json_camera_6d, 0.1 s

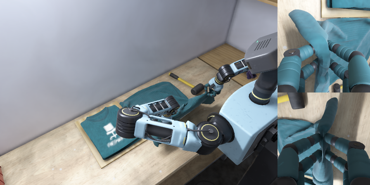R 452 -2 1341, -12 49 86, 54 76 -36, 0, tips 18 -10 129, 19 6 128, -19 7 128, -19 -9 129. L 124 167 1194, -13 50 86, -55 -76 35, 0, tips 19 9 129, 19 -6 129, -19 -8 130, -19 8 130. Base. Camera 2049, -5 -71 -71
{"right": {"position": [0.452, -0.002, 1.341], "rotation": [0.831, -0.424, 0.359, 0.542, 0.761, -0.357], "gripper": 0.000, "thumb": [0.018, -0.010, 0.129], "index": [0.019, 0.006, 0.128], "middle": [-0.019, 0.007, 0.128], "ring": [-0.019, -0.009, 0.129]}, "left": {"position": [0.124, 0.167, 1.194], "rotation": [-0.826, 0.426, -0.370, -0.549, -0.757, 0.354], "gripper": 0.000, "thumb": [0.019, 0.009, 0.129], "index": [0.019, -0.006, 0.129], "middle": [-0.019, -0.008, 0.130], "ring": [-0.019, 0.008, 0.130]}, "base": [0.000, 0.000, 0.000]}

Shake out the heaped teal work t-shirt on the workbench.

{"right": {"position": [0.473, 0.042, 1.344], "rotation": [0.831, -0.428, 0.355, 0.550, 0.729, -0.408], "gripper": 0.000, "thumb": [0.019, 0.010, 0.119], "index": [0.019, -0.020, 0.110], "middle": [-0.019, -0.020, 0.110], "ring": [-0.019, 0.020, 0.110]}, "left": {"position": [0.145, 0.210, 1.197], "rotation": [-0.825, 0.429, -0.367, -0.557, -0.726, 0.404], "gripper": 0.000, "thumb": [0.019, -0.011, 0.118], "index": [0.019, 0.023, 0.109], "middle": [-0.019, 0.022, 0.110], "ring": [-0.019, -0.022, 0.109]}, "base": [0.000, 0.000, 0.000]}
